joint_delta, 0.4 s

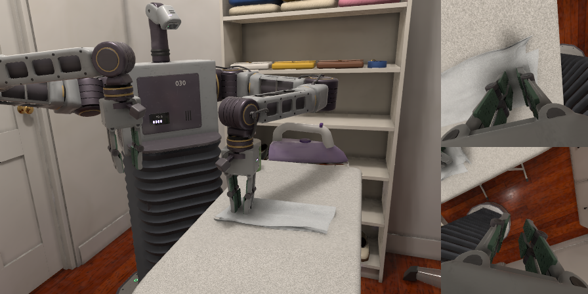R joints 115 59 -99 122 -72 94 -123, 448 -202 1039, 0 0 -100, 9 -100 0, 30. L joints 87 33 -88 103 87 -91 26, 522 57 905, 0 1 -100, -69 -72 -1, 20. Torso joints 276. Camera 1228 -286 1283, -89 36 -28, 39 92 -4

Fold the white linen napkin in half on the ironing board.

R500500500499500500499500 L495501492499496514493500
